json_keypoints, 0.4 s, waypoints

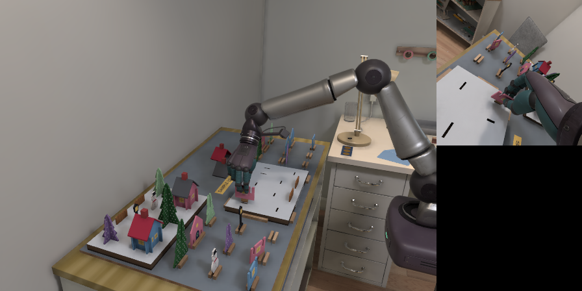R 577 142 82, 2 6 -100, 3 100 6, 0, tips 15 38 124, 24 52 125, 6 53 125, -10 43 56, -22 42 51. Base. Camera 282 1044 631, 36 -85 -39, -92 -39 0
{"arm": {"points": [574.9, 134.5, 202.1, 576.6, 131.6, 81.7, 577.3, 151.5, 82.9], "thumb": [14.7, 38.3, 123.7], "index": [24.3, 51.7, 124.7], "middle": [6.1, 52.7, 125.2], "ring": [-9.8, 42.9, 56.2], "little": [-21.7, 41.6, 50.7]}, "base": [0.0, 0.0, 0.000]}

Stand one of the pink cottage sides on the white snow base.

{"arm": {"points": [575.5, 135.0, 193.3, 577.6, 132.1, 72.9, 578.4, 152.4, 74.1], "thumb": [16.2, 53.8, 117.9], "index": [22.0, 43.8, 121.3], "middle": [5.6, 44.8, 121.4], "ring": [-9.9, 43.1, 56.1], "little": [-21.0, 40.8, 51.1]}}
